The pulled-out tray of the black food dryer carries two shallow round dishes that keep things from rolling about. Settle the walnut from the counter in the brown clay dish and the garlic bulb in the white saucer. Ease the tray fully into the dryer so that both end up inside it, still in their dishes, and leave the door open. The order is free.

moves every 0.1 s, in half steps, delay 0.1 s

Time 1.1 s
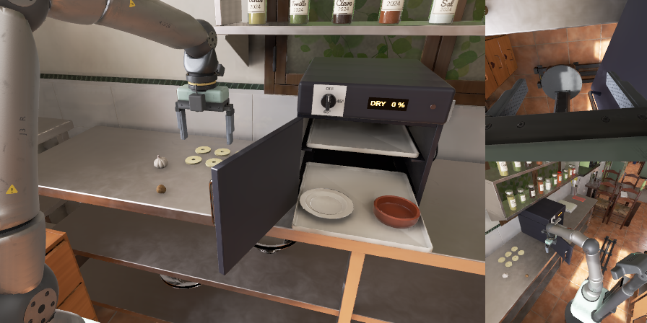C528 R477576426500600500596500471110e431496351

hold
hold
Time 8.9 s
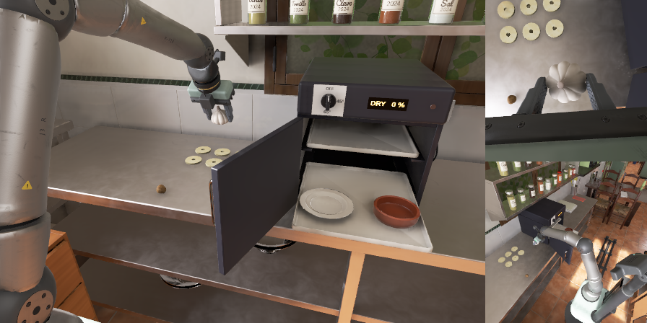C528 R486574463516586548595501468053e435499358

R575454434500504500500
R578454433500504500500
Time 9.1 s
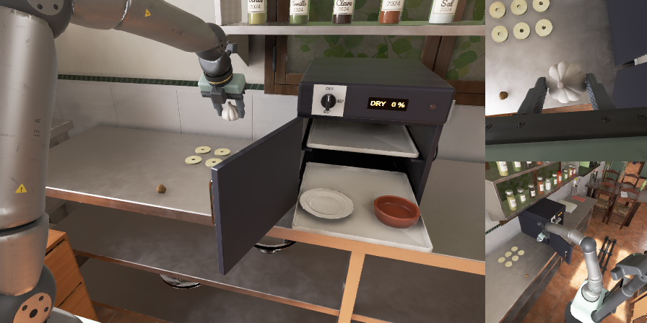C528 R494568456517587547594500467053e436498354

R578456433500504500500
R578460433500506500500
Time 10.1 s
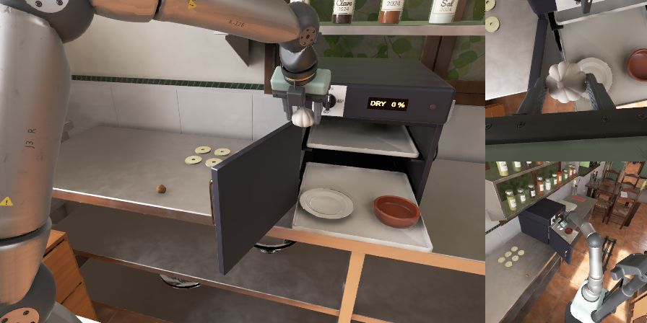C528 R537563419520586546591501459053e449498345

R540596468498504499500
R536598475500504500500
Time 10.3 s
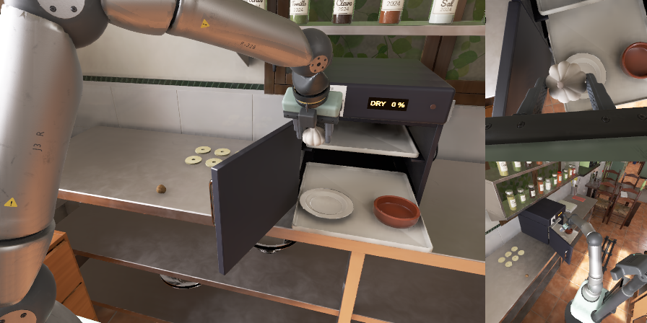C528 R542573414521586546590500457053e452499346

R533596482500504500500
R525584490
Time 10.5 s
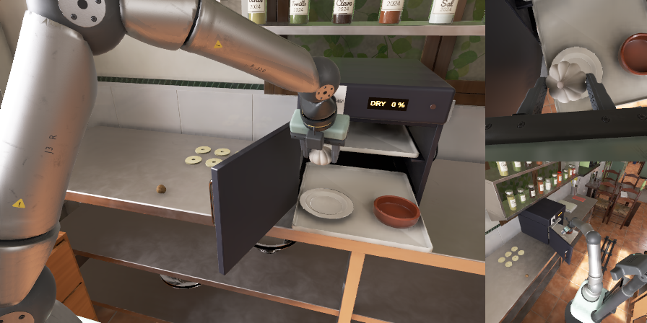C528 R546584412522586545590500456053e457502348

R516568499
R510546502
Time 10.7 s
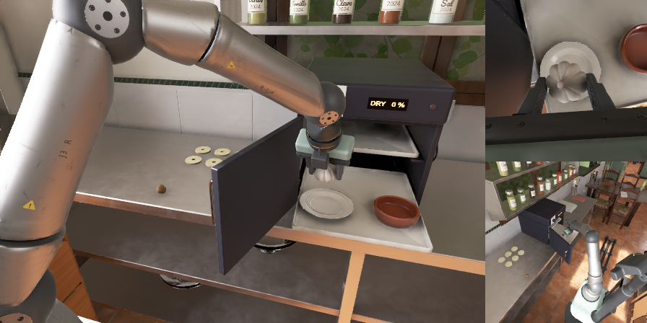C528 R549594410522587545590500455053e462504349

R505526504
R503512504
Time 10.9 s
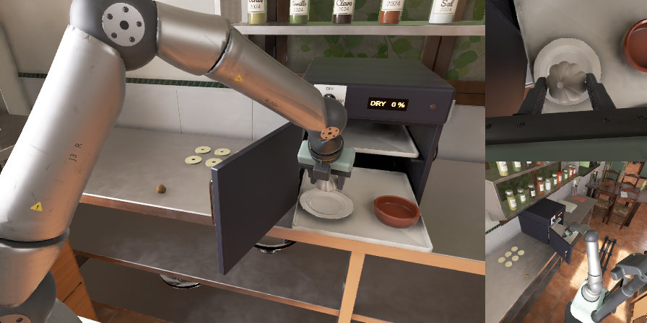C528 R550599411522587545590500455053e465506350

hold
hold
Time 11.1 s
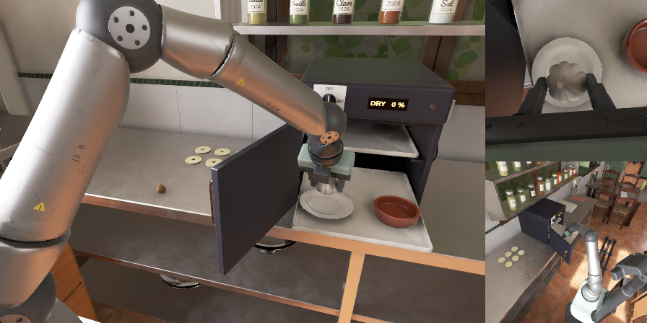C528 R551601411522587545589500455053e466507351

hold
hold
R500510504
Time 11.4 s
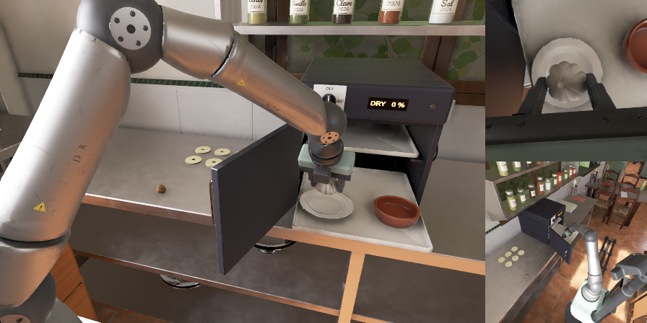C528 R551601411522587545589500455053e466507351

R502524510
R507540514e517520519
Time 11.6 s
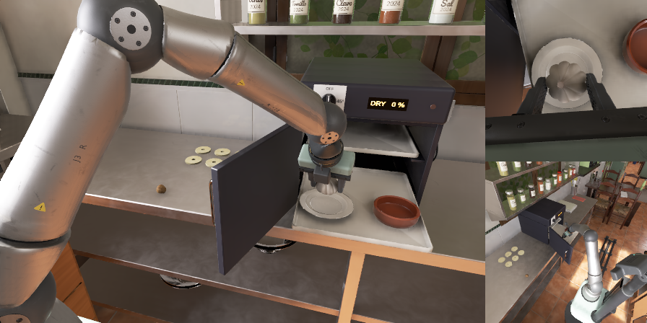C528 R551602412522587545589500455053e466507351

R509548518
R508542517
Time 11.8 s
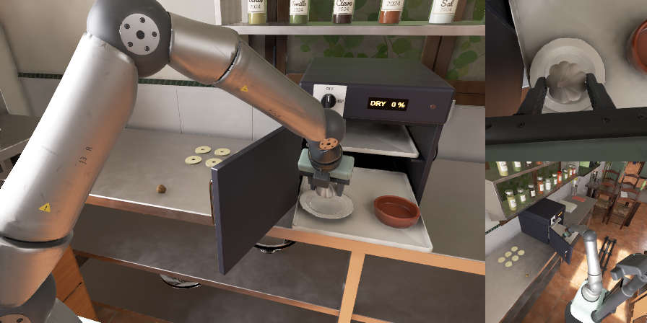C528 R551606413522587545590500455053e468509353

R504530511
R504520506
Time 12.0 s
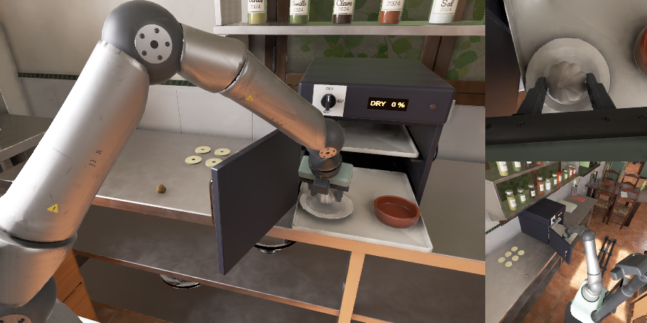C528 R552611415522587545589500455053e470512355

R502516505502500501513
hold
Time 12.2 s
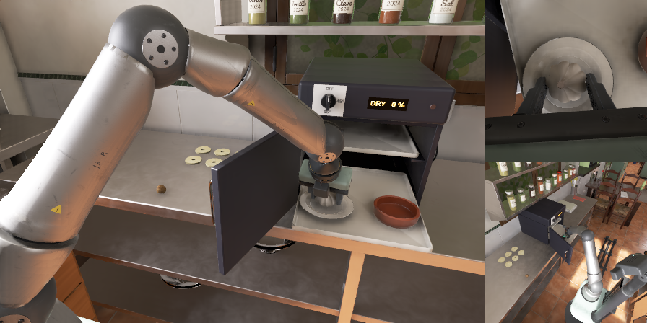C528 R553614416522587545589500455053e472513356

R500502500
hold
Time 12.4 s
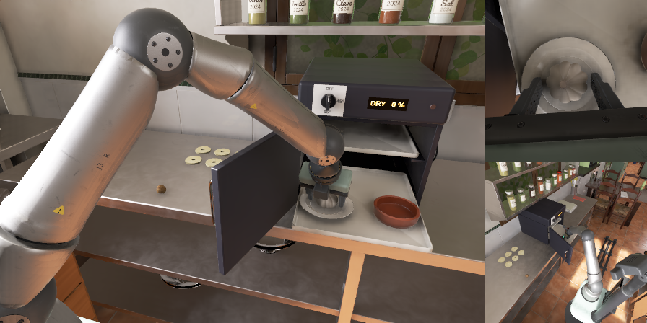C528 R553615416522586545589501455066e472514356

hold
hold
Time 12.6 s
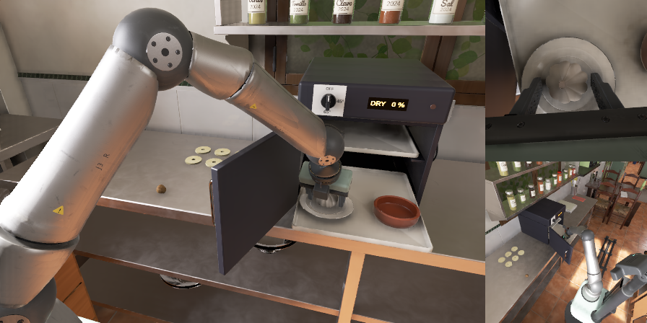C528 R553615416522586545589501455066e472514356

R500488500
R500472500
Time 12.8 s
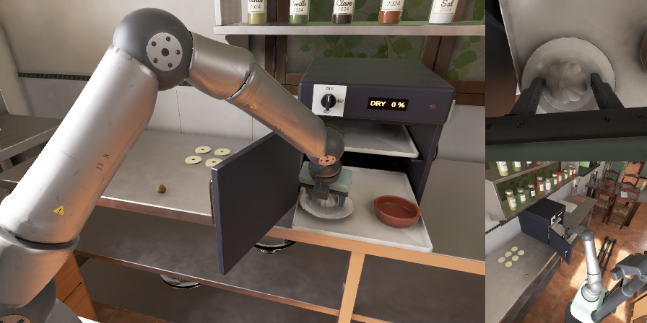C528 R553615416522586545589501455066e472514356

R500446500
R497422501498502499500
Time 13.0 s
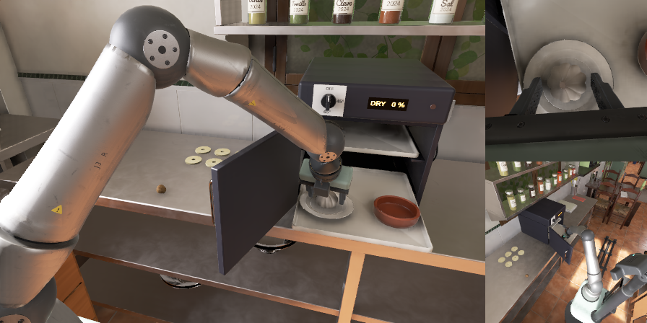C528 R553612416522586545589501455066e471513355

R491404500497502501500
R485396499
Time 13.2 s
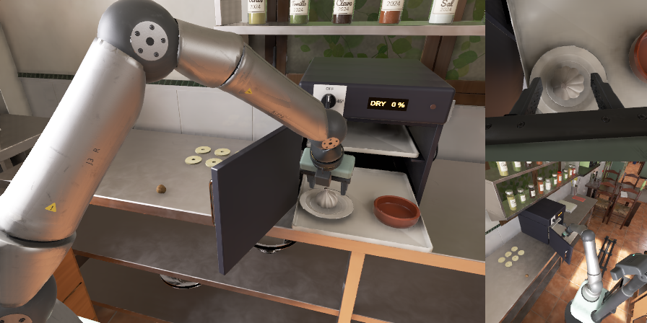C528 R553603416523587545589500455066e467510355

R481394498
R477394498498502499500
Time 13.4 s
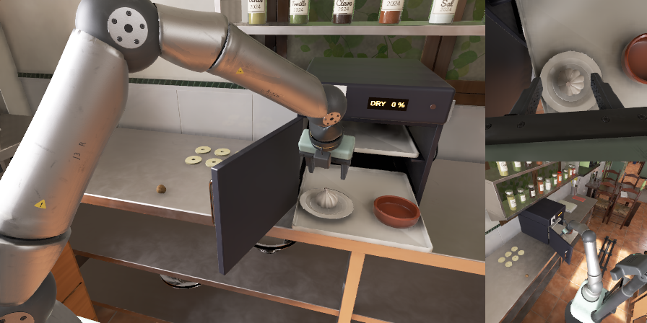C528 R551592416522587544589500455066e463507353

R466398502497502501500
R455402505
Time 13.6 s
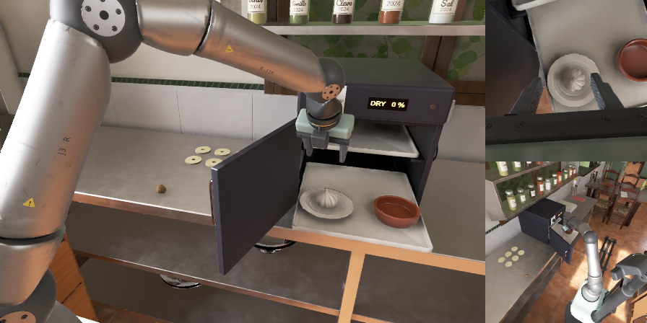C528 R548580416523587544589500454066e458503351

R439418513499502502500
R422434521
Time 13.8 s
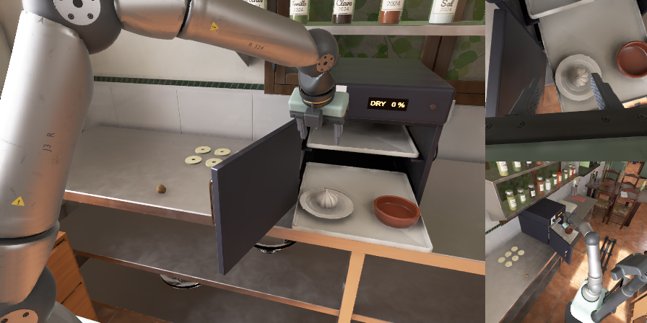C528 R543569416522587543589500454066e452500348

R409454530497502501500
R402472535
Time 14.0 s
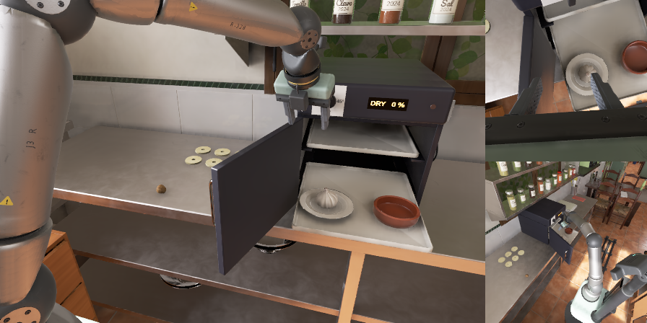C528 R535561418523587543588500453066e446497345

R400492539
R400506539497502501500
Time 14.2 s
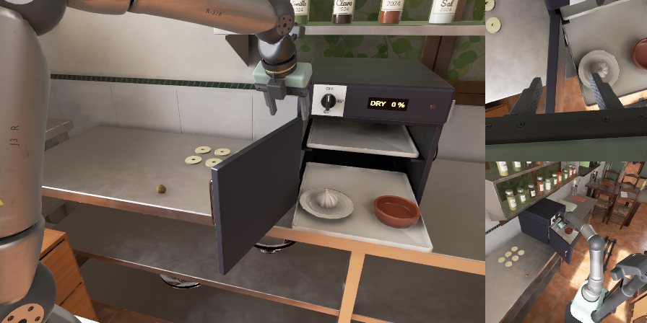C528 R524558422523588542588500452066e440495342

R401518542
R403530541
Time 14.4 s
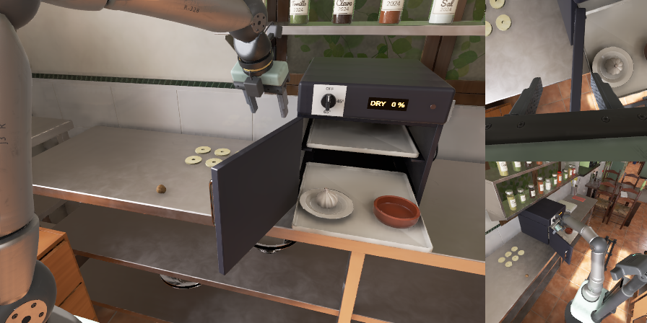C528 R513558426523588541587500451066e435494340

R406538540499500502500
R407544538498502504500
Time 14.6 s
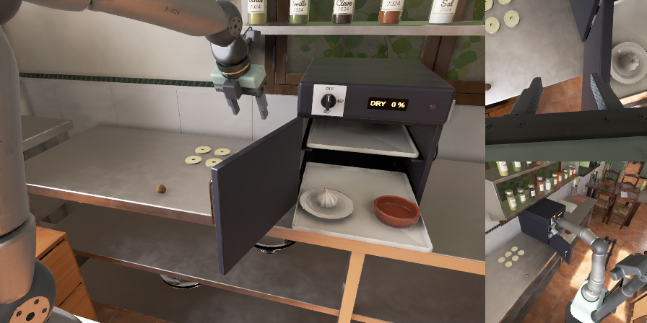C528 R502562431523588541587500451066e432493338

R409550539
R411552538
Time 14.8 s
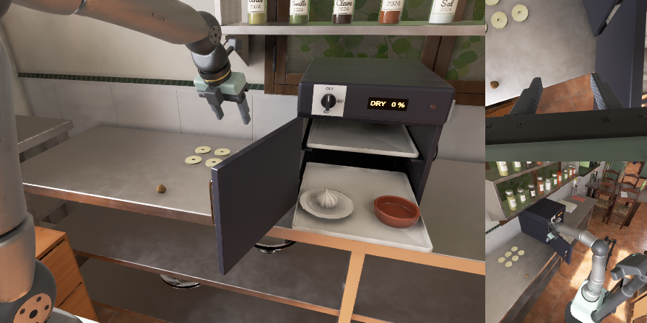C528 R492566435522589540587500450066e430493338

R412554536498500499500
R414558537497502501500
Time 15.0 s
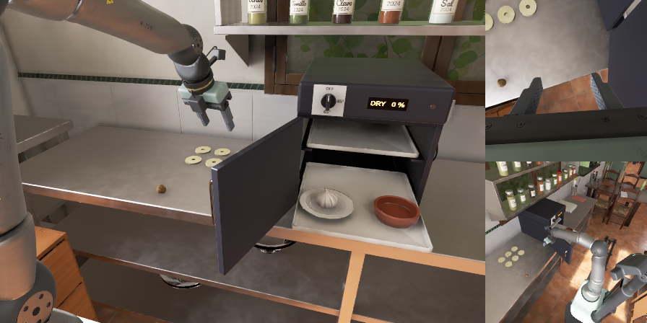C528 R482572439522589540587500450066e428493340

R417560536
R418562534
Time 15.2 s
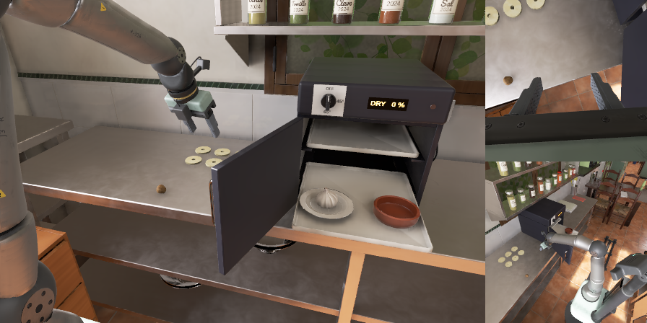C528 R472578443523589538586500450066e427493342

R418562534
R419564537
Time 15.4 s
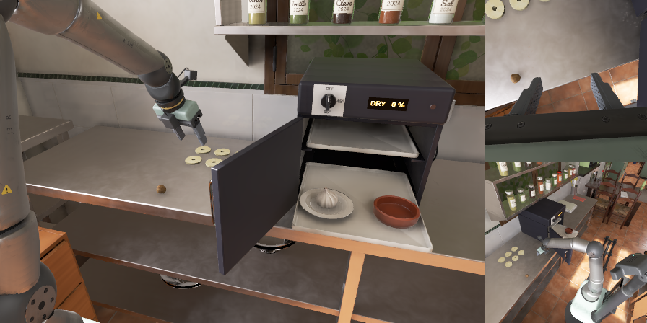C528 R463585447522590538586500449066e426494346

R419566537497502501500
R421568536
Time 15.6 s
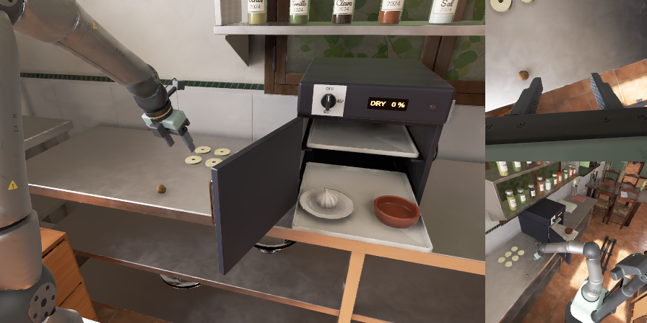C528 R454593451523590538586500449066e424496352

R423568537e461526559
R427570537
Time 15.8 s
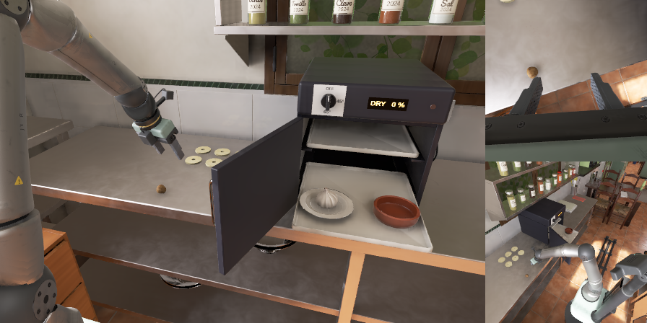C528 R445600455523590537586499448066e421498358

R431572538500500500500
R441574536499502502500
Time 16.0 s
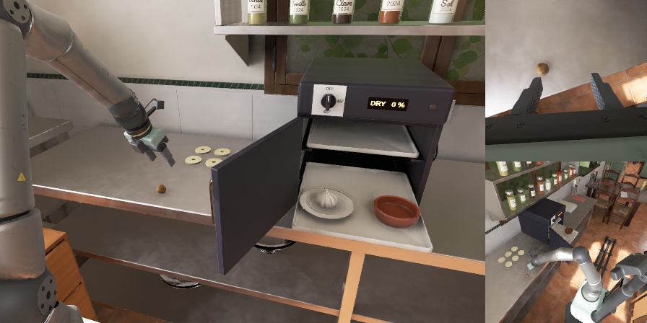C528 R436608459523590537586500449066e416502365

R454566531499502502500
R470556526
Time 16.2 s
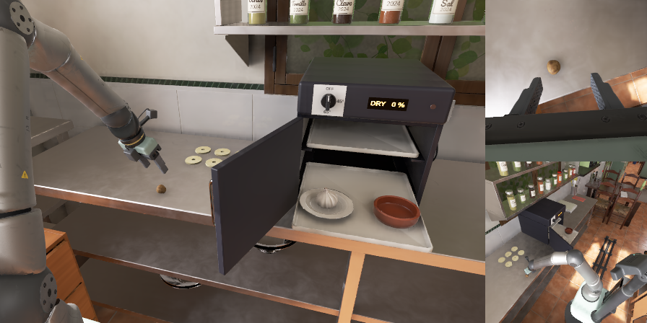C528 R430616463523590536585500448066e411506372

R486540520
R498526510
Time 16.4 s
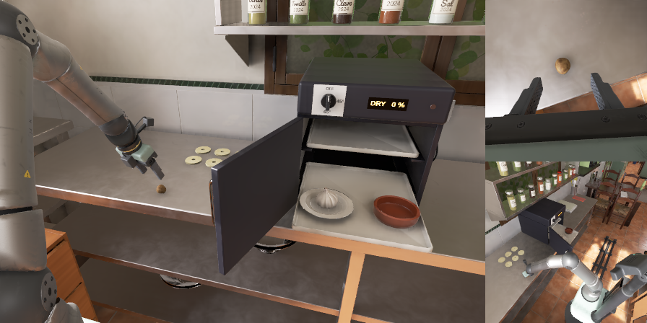C528 R426623466523591536585500447066e408510377

R500510504
hold
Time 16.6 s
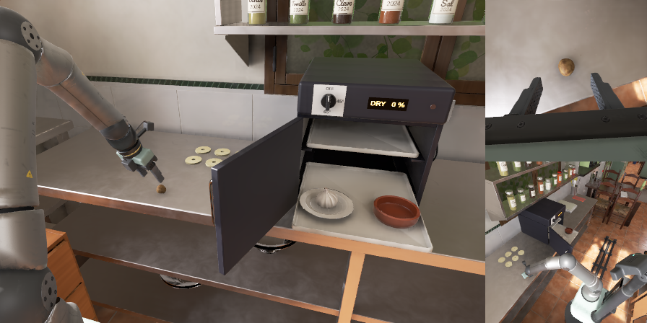C528 R426626468522591536585500447066e407512379

R500500500
hold
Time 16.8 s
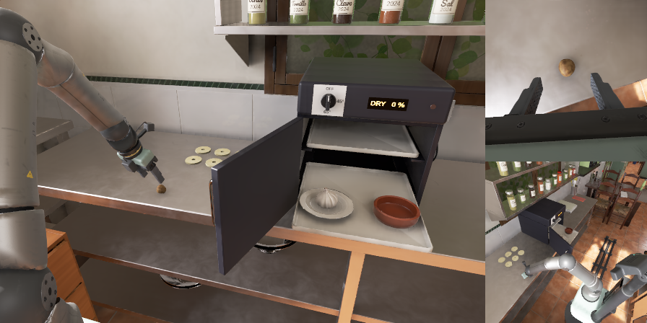C528 R426626468522591536585500448066e407512380

R502502501
R503510504
R505522509
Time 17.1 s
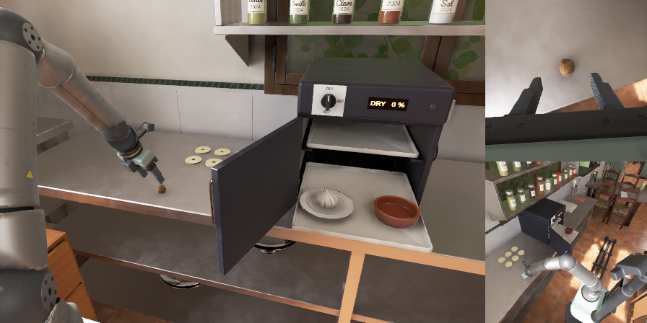C528 R426626468522591536585500448066e407512380

R510540516
R513552519
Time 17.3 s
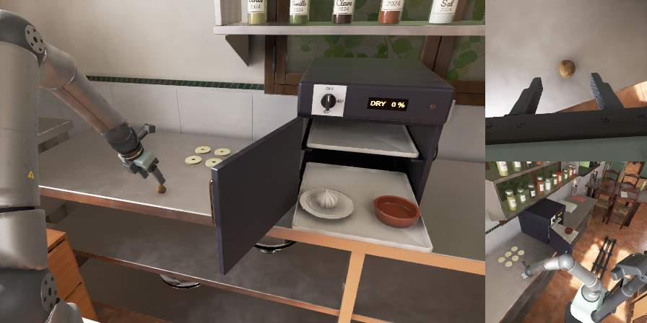C528 R426629469522591536585500448066e407514381

R511548519
R507536512
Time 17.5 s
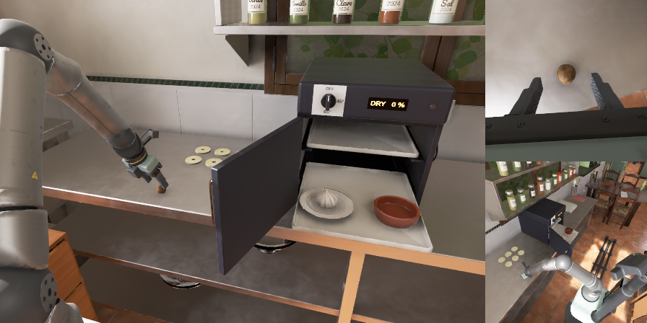C528 R428634471522591536585500447066e407518386

R506524510
R506518507
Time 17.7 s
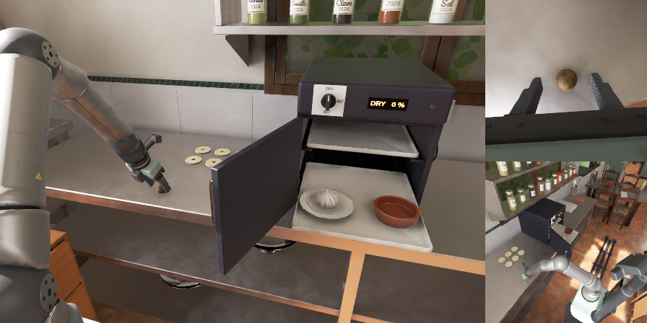C528 R429639472522591536585500448066e407521389

R503510504
hold
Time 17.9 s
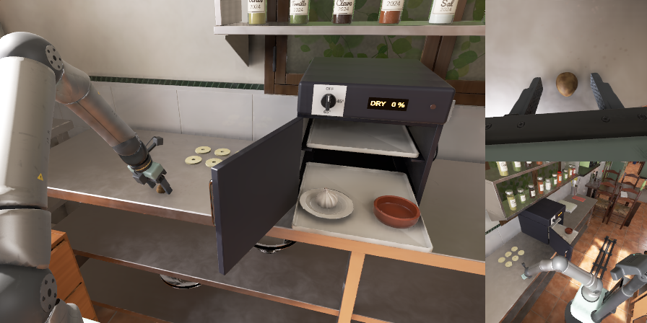C528 R429641473522591536585500448066e408522390

hold
R500500500500500500460
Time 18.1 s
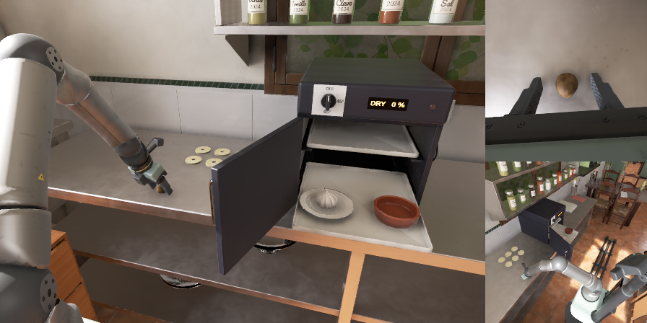C528 R429641474522591536585500448066e408522390

R500500500500500500460
R500500500500500500460
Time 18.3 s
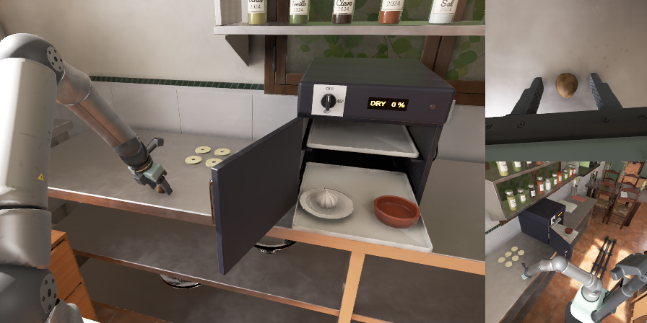C528 R429641474522591536585500448049e408522390

R500500500500500500490
R500500500500500500490
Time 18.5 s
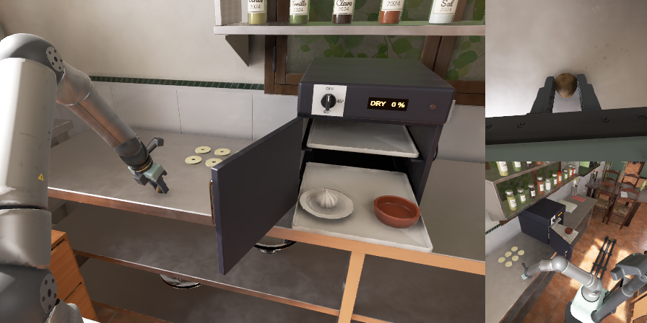C528 R429641474522591536585500448030e408522390

R500500500500500500490
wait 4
R500488500
R501472498
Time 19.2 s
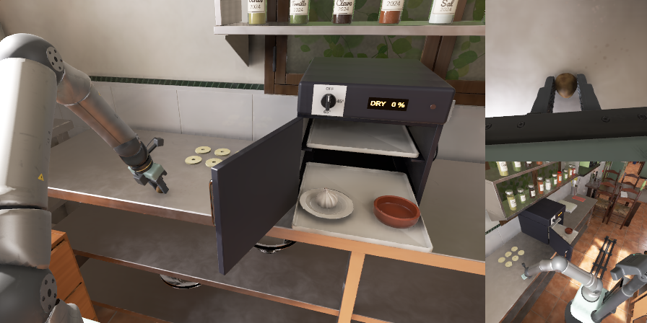C528 R429641474522591536585500448029e408522390

R507448494500502500500
R517428492500504500500
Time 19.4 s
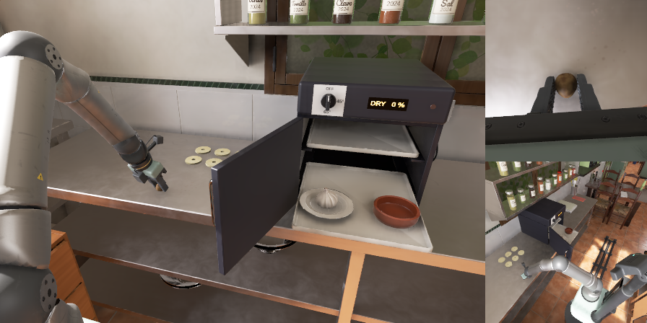C528 R429638473522591536585500448029e408521389

R534416485500504500500
R550414479499504502500
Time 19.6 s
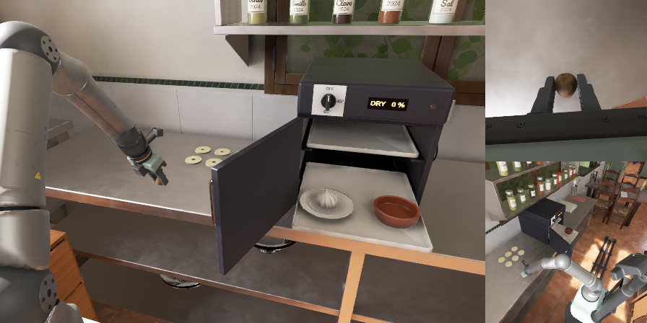C528 R431630473523590536584500446029e410516385

R561416474499506502500
R567420470
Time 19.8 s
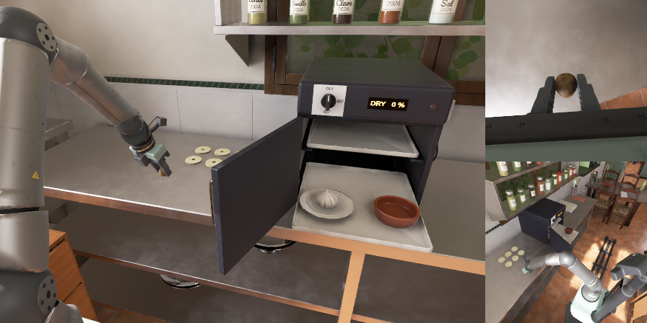C528 R436621470523591536584500445029e414511379

R571426467498504499500
R577430468
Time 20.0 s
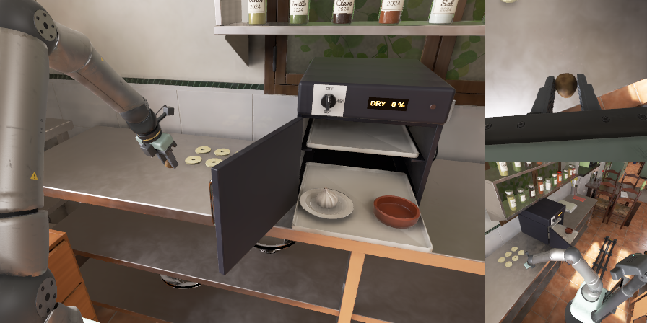C528 R444612467523591535583500444029e419506373

R577434468500504500500
R578436466
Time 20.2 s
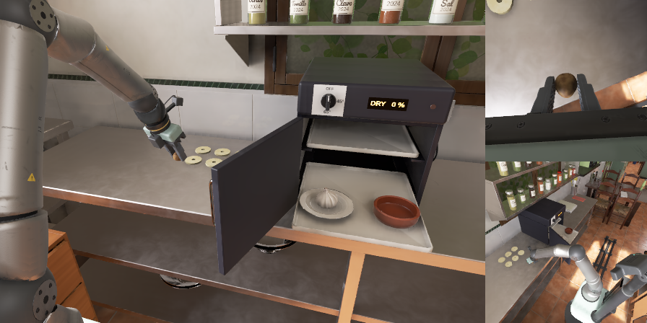C528 R452604463524591534582500443029e423503368

R581438463500502500500
R583438464500502500500
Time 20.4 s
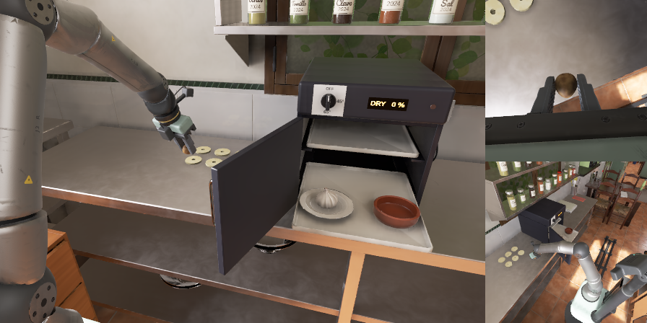C528 R461597459524591534581500442029e426500362

R583440464500504500500
R581442463
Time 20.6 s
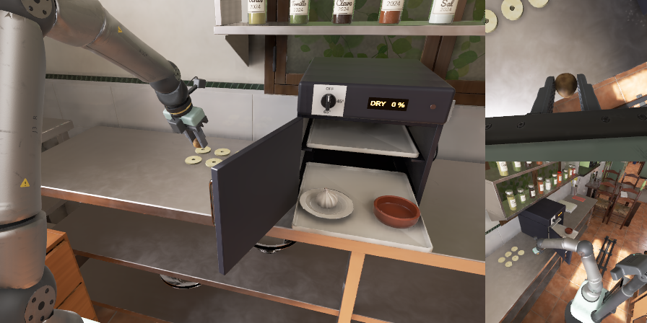C528 R470590456524591534581500441029e429498358

R581442463501504498500
R583442464
